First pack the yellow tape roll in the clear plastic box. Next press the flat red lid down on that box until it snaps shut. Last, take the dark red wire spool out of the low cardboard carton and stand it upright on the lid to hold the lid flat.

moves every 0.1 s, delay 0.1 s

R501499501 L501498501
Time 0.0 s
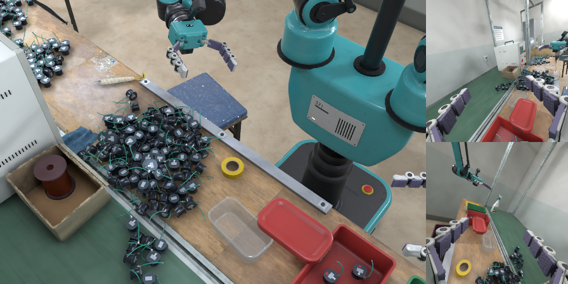C551 R495660428541509409412478458116e525578491 L573653331401508512512498599116e633578391

R501501501 L501501501
R501507501e499509499 L501507501e500509499
R500516501e498518499 L500517501e500519498
R500526501e497527499 L500526501e500527497
R500531501e494532499 L500531501e500531495
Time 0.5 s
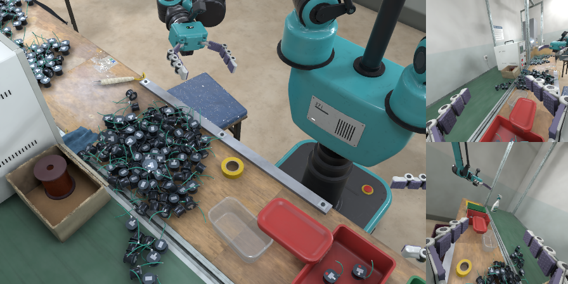C551 R495662428541509409412478458116e524580491 L573656331401508512512498599116e633580391

R501532501e494533499 L500532501e500532495
R501531501e497532499 L501531501e500532497
R501530501e498531499 L501529501e500531498
R501526501e501529500 L501525501e500529501
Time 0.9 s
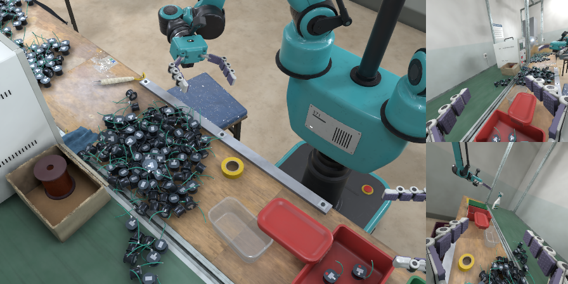C551 R495672428541509409412478458116e523590491 L572666331401508512512498599116e633590390

R500518501e506523500 L501518501e499524504
Re506514500 Le499514504
hold
R501500501
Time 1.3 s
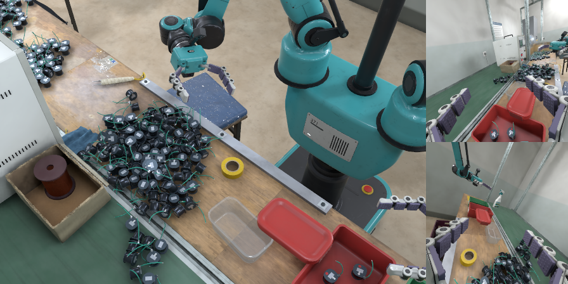C551 R495679428541509409412478458116e525598491 L573673331401508513512498599116e633598392

hold
L500500500
hold
hold
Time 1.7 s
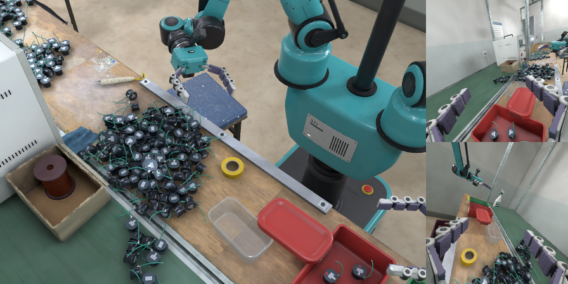C551 R495680428541509409412478458116e525598491 L573673331401508512512498599116e633598391

R502501500501499502500 L498501503499502499500
R504504498502498504500 L496505505498504497500
R508510496505497508500 L491511508497507494500
R512515494508496512500 L487517511496510492500
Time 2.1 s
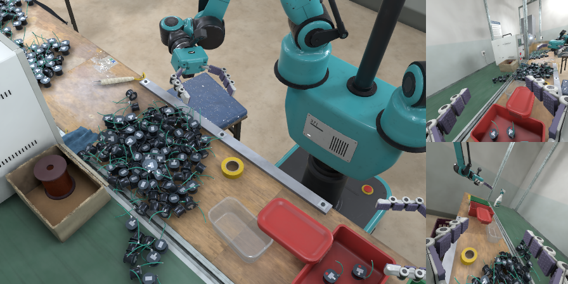C551 R496681428542511410413477457116e525598491 L572674332402510515515499599116e633598391

R515521492510494516500 L483523515494514489500
R518524491512493519500 L480527518493516487500
R519527490513492521500 L478530519493518485500
R520527490514492522495 L477531520492518484500
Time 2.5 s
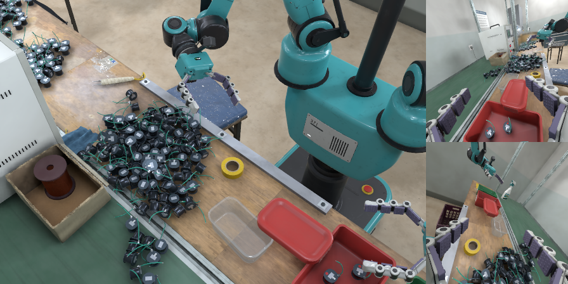C551 R501689424544531416422467447116e532595489 L565683337408524530531503595116e629600389

R519528490514492522500 L477532520492519484500
R519528491514492522483 L477532520492519484500
R519528491514492522500 L477532519492519484500
R519528491514493522487 L478531519492518484500
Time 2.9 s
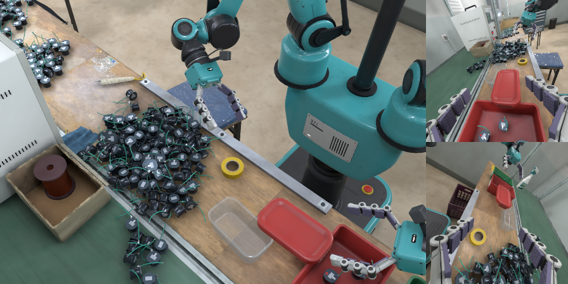C551 R506697421542550425435460436099e539592487 L559693342419540543548504587116e624601388

R519527490514493522500 L480528518492517485500
R519527490514493522493 L482524516493515487500
R519527490514492522500 L486519512495512490500
R518527491513492521500 L490513509496508493500
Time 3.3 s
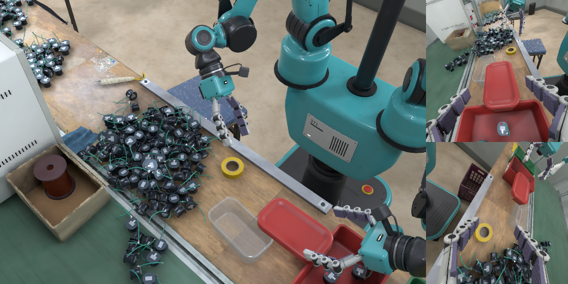C551 R513707417533573439452457423082e550589486 L552703348437556553565501576116e616602387

R517524492512493520500 L495507506498505496500
R515521493511494518500
R512515495508495514500
R509511496506496510500
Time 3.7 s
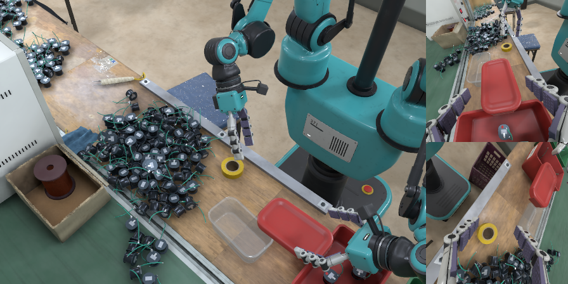C551 R518715414521585452467460415082e555588485 L550705349441559555569500573116e614603387

hold
hold
hold
hold
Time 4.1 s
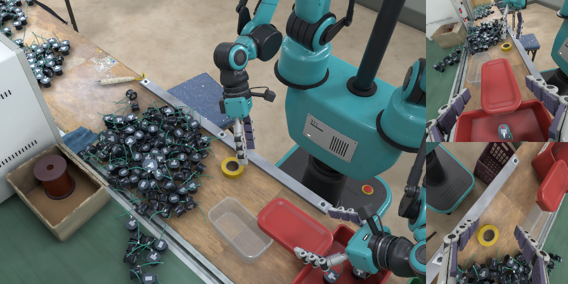C551 R519717413518587455470461413082e555588485 L550705349441559555569500573116e614603387

hold
hold
L500498501
R501498501 L500497501
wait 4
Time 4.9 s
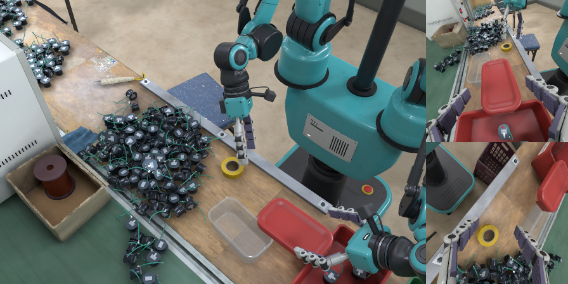C551 R519716413518587455470461413082e556588485 L550704349441559555569500573116e614603387

L498502504
L496505506
L491511510
L487516513
L484520516
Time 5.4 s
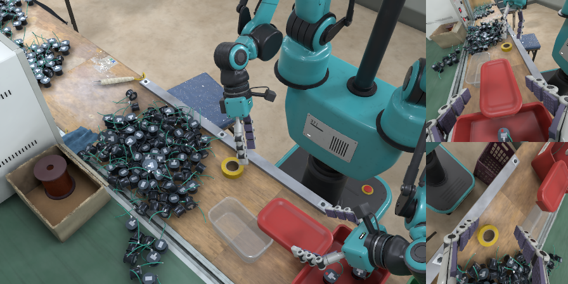C551 R519716413518587455470461413082e556588485 L549707351441559555569500573116e614603386

L483521517
L485518515
L488514512
L492510509
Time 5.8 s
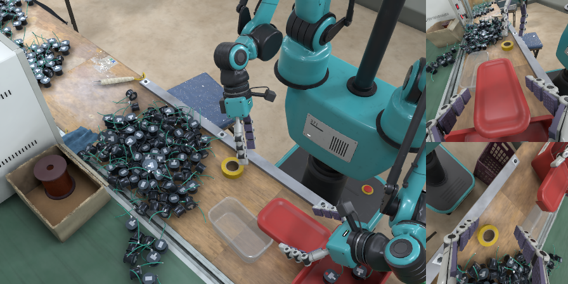C551 R519716413518587455470461413082e556588485 L544714356441559555569500573116e610606384

L495506506
hold
hold
L500499501
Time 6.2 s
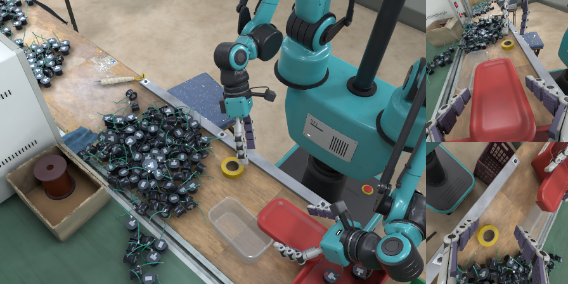C551 R519716413518587455470461413082e556588485 L542716358441559555569500573116e608607383

L500499501500500500460
L500499501500500500460
L500498501500500500460
hold
L500498501500500500460
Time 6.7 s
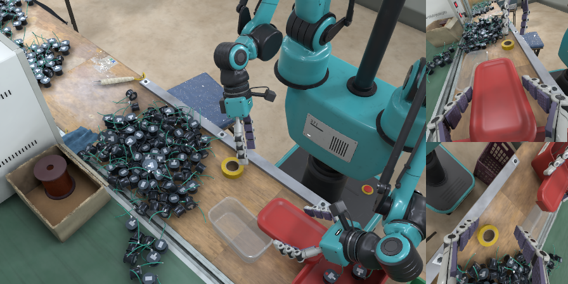C551 R519716413518587455470461413082e556588485 L542716358441559555569500573097e608607383

L500499501500500500490
L501499501500500500490
L501499501499500500490
hold
hold
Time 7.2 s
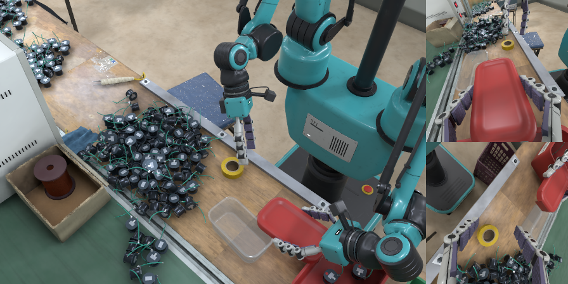C551 R519716413518587455470461413082e556588485 L542716358441559555569500573097e608607383

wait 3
R500498501501499502500 L500495500
R500498501503499505500 L500491499
R500498501505497508500 L499485494500501499500
R500499502507496512500 L498482488499501499500
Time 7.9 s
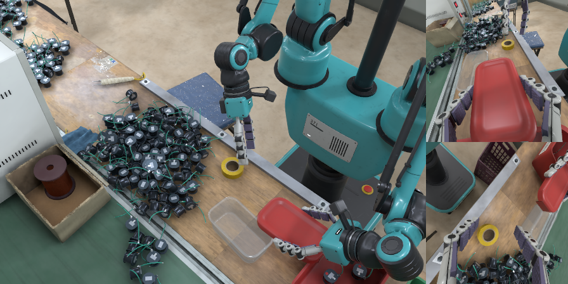C551 R519716413517588456472461412082e556588485 L542715358441560555569501573097e608607384

R500499502510494516500 L496480476498502498500
R499499502512493519500 L494481464496503497500
R499498502513492521500 L492483452495504495500
R499498502513492521500 L490486446494505495500
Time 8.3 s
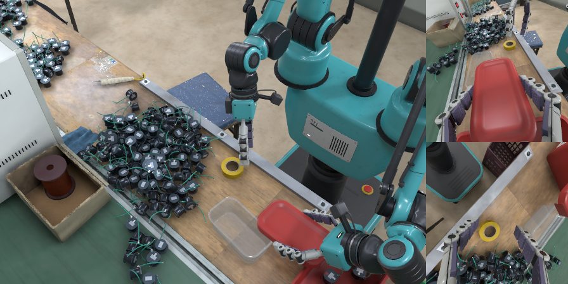C551 R519717414505594465482467407082e561588488 L541710351444562555570500571097e609606385

R498498501513492522500 L490489446494505495500
R498499501513492522500 L491491451495504495500
R498498501513492522500 L493493461496503496500
R499498502513492521500 L495494472497502497500
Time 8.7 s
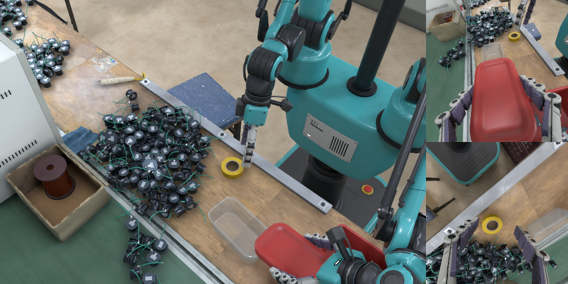C551 R518717414483597481499481402082e564587489 L537706333452569554575500567097e606612379

R499498502512493519500
R499498502511494517500 L499497493
R499498502509495514500 L500498499499500500500
R499498501506496510500
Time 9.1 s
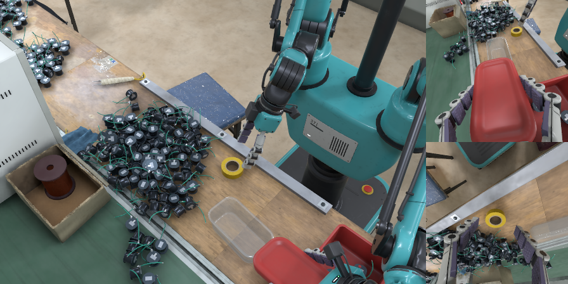C551 R518717414464593492509495401082e563588484 L536705327454571554576500566097e605613377

hold
hold
hold
hold
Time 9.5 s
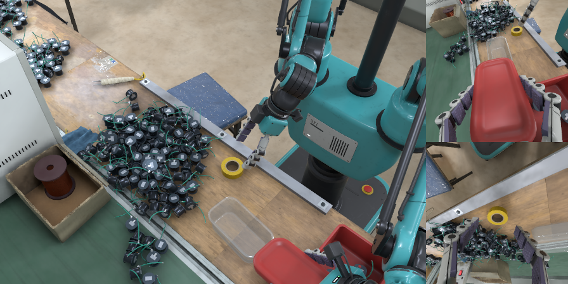C551 R517716414458591495512500401082e563588483 L536705327454571553576500566097e605613377

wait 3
R499502501
R497507501
R494514500
R491520499
R489524498
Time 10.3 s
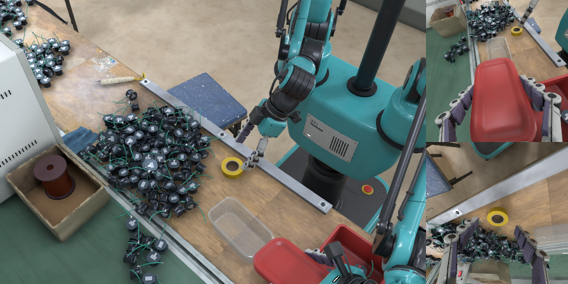C551 R517719414458591495512500401082e562589480 L536705327454571553576500566097e605613377

R488526498
R489522499
R492517500501500500500 L500498501
R494511501
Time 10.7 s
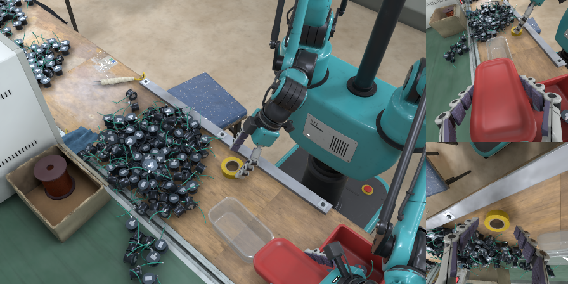C551 R513727413458591494512499401082e557592468 L536705327454571553575500566097e605613377

R496507501
hold
R499501501
hold
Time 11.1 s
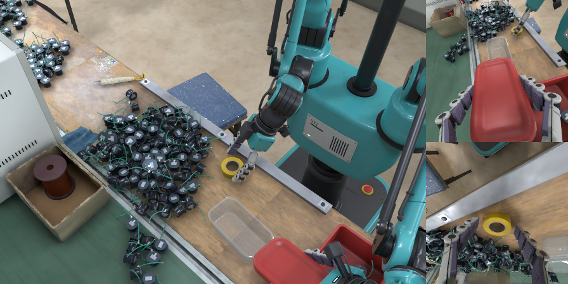C551 R511730413458591495512500401082e555594463 L536705327454571553576500566097e605613377

R500499501500500500460
R500499501500500500460
R500499501500500500460
R500499501500500500460
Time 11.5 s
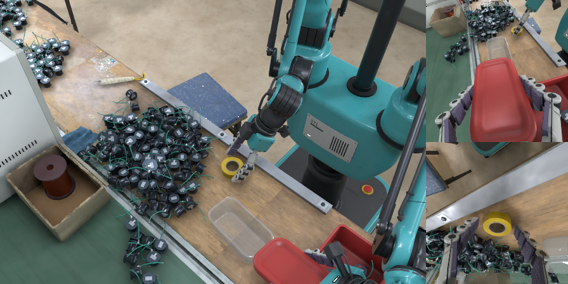C551 R511730413458591495512501401067e555594463 L536705327454571553576500566097e605613377

R500499501500500500460
R500499501499500500490
R500499501499500500490
R500499501500500500490
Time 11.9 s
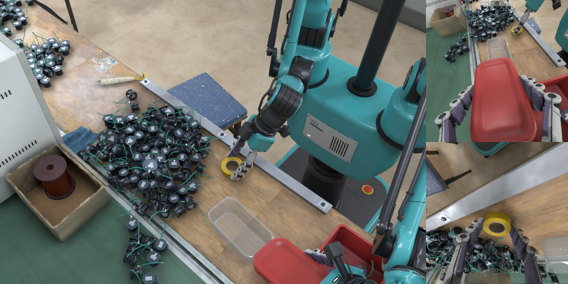C551 R511730413458591495512500401060e555594463 L536705327454571553576500566097e605613377

hold
hold
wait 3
R500492501
R500485500
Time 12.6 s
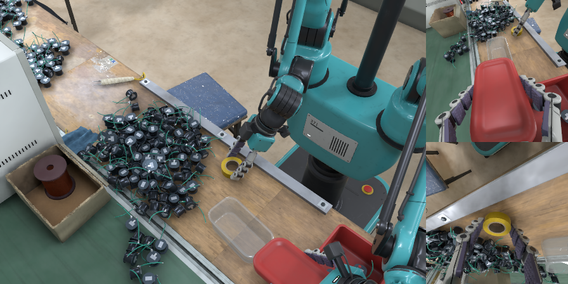C551 R511730413458591495512500401060e555594463 L536705327454571553576500566097e605613377

R501474494500498500500
R501466485499494500500
R502462470499489500500
R502462456499485500500
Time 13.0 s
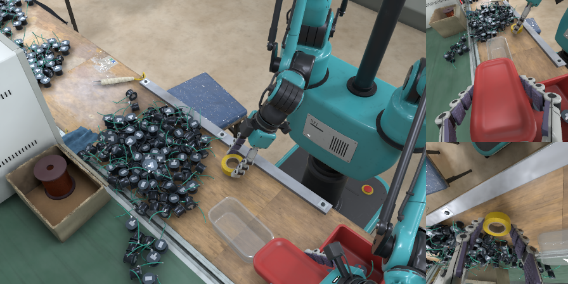C551 R511724411458591495514501401060e558591470 L536705327454571554576500566097e605613377

R503467443499480501500
R503473433499477501500
R504481428499475500500
R504488426499474500500
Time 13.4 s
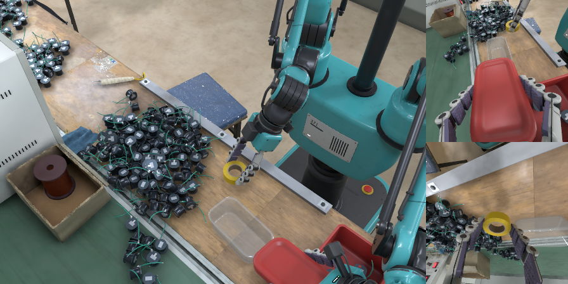C551 R512714396460591487532501405060e560590474 L536705327454571553576500566097e605613377

R503494429499475500500
R503499436499477500500
R503501449499482500500
R502502463499487500500
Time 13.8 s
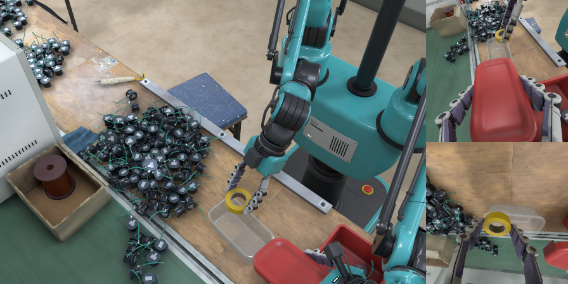C551 R513711373465591477556501417060e558593465 L536705327454571553575500566097e605613377

R502501479499492500500
R501500490
hold
R500499500
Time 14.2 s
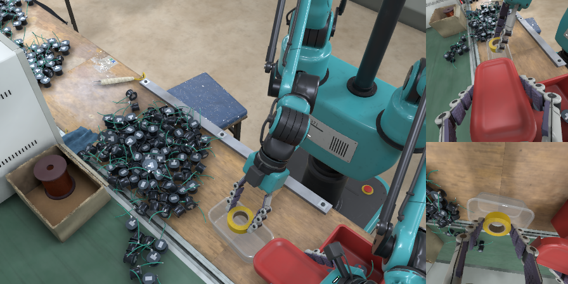C551 R513712364468591473565501424060e557595460 L536705327454571553576500566097e605613377

hold
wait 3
R499498502
hold
hold
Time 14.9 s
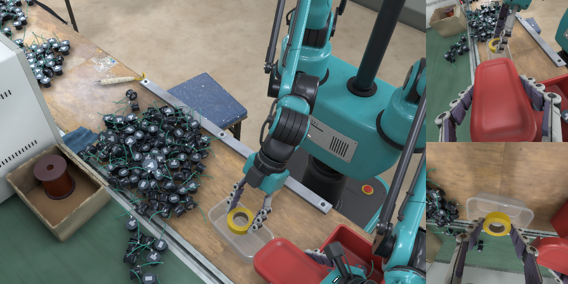C551 R513712363468591473565500424060e557595460 L536705327454571553576500566097e605613377

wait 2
R500502501
R500508501
R501516501
R501524501
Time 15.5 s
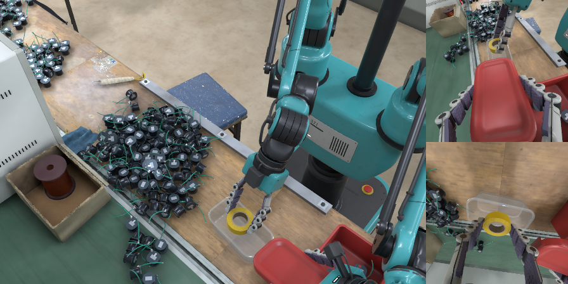C551 R513713363468591473565500424060e556595459 L536705327454571553576500566097e605613377

R501529502
R500531502
R500528502
R500522502
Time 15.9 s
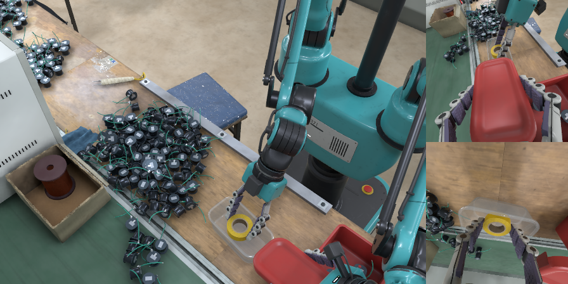C551 R513722363468591473565500424060e555599453 L536705327454571553576500566097e605613377

R500515501
R500509501500500500517
hold
R500501501
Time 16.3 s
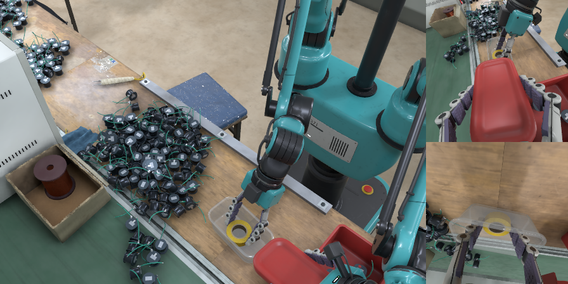C551 R513729363468591473565500424060e553602448 L536705327454571553576500566097e605613377

hold
hold
hold
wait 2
R501493502
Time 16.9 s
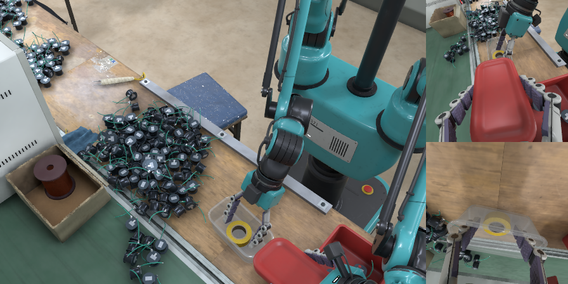C551 R513729363468591473565501424077e553602448 L536705327454571553576500566097e605613377

R501486502
R502474503
R501464504500499500500
R498459506502497501500
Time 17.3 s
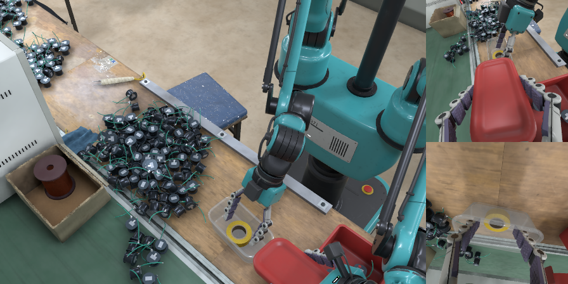C551 R513725364468591473565501424077e554600450 L536705327454571554576500566097e605613377

R492458508504494502500
R484465510507490504500
R476474511510486506500
R470482512512484507500
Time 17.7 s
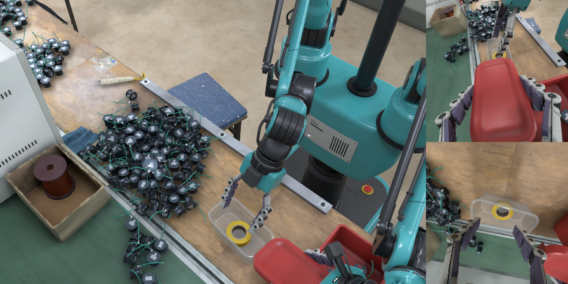C551 R511713366468591475570506429077e556595459 L536705327454571554576500566097e605613377

R466487512513482508500
R465490512514481508500
R464491513515480509500 L499498502
R464491513515480509500 L497499506
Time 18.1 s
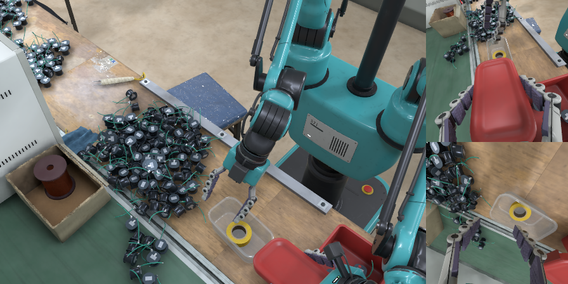C551 R501709369465592482582521446077e554595461 L536705327454571553576500566097e605613377

R463491513515481509500 L492499512
R463492513514481509500 L486500522
R463492513514481508503 L479501531
R464491513514481509500 L471502541
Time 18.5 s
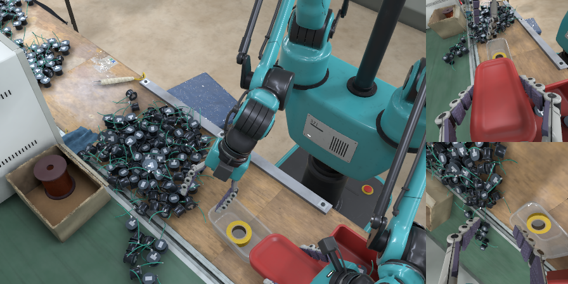C551 R489707373459591489588536470077e552595461 L533706331454571553576500566097e604612378

R464491513515481509507 L466503548
R464491512515480509500 L463503553
R463491512515480508503 L463504554500500501500
R463491512515480508500 L465504552
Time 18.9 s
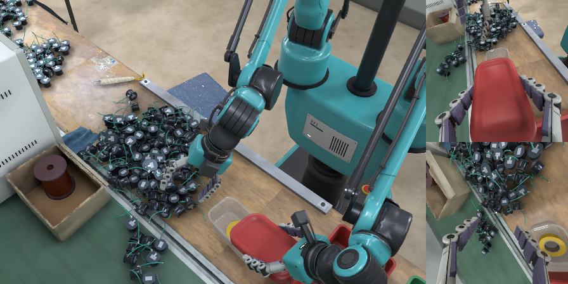C551 R476704377453588494588547499087e548596460 L521708347454571553576500566097e600608386

R464491513515481509500 L468506548
R464491513514481509500 L473507540
R464491512514481509500 L479507532
R464491512514481509500 L486506522
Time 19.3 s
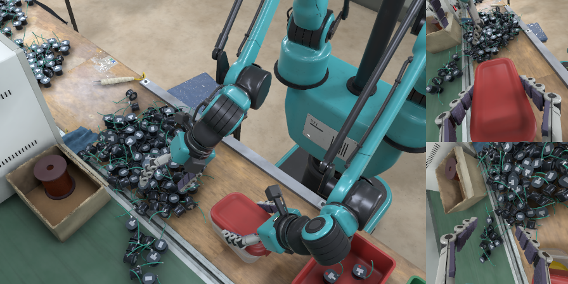C551 R466702381447585497582552522087e546597460 L513710360453571553576500566097e597607391

R465491511515481509503 L491504514
R468492511514482508500 L495502508
R471492510512484507500
R478493508509488505500
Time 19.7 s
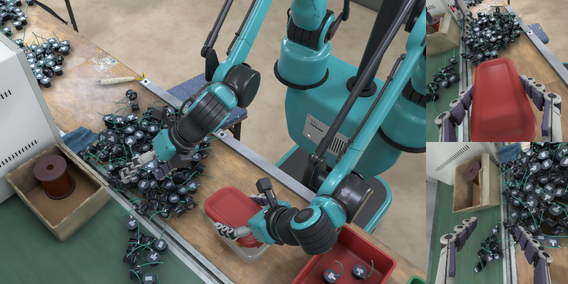C551 R455700384440580499571553547090e544598460 L510712365453570553576500566097e595607392

R484494506506491504500
R491496503
hold
hold
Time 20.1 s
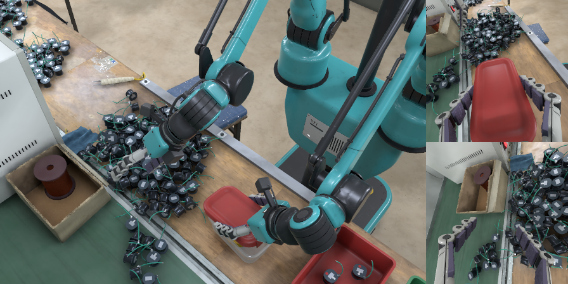C551 R450699386438578498563552557090e542598460 L510712365453570553576500566097e594607392

R500498501500500501500
hold
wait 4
R502499500
hold
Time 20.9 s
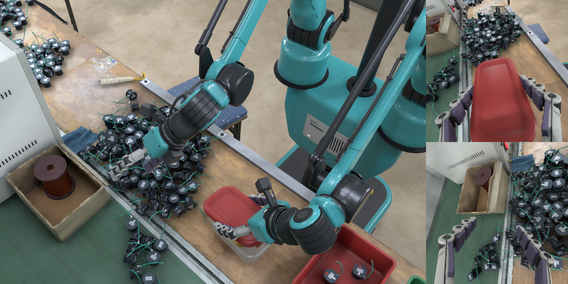C551 R449699386437578498563553557090e542598460 L510712365453570553576500566097e594607392

hold
R501498501
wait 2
R497498502502498501500 L501504501
R492498503503496502500 L501510500
